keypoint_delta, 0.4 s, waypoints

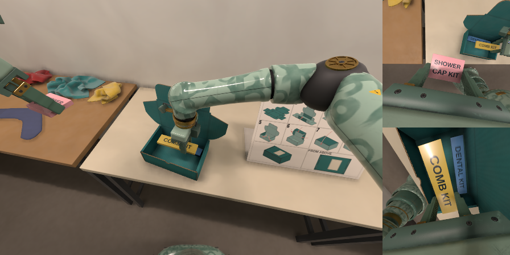R -18 434 296, 0 100 -2, 36 2 93, 39. L -332 207 255, 12 95 29, 92 0 -38, 74. Base. Head 0 49. Camera 1334, 0 75 66, 100 0 0

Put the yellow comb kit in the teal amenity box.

R491594506501501510495500492 L501500500490500504509500496 B500500500
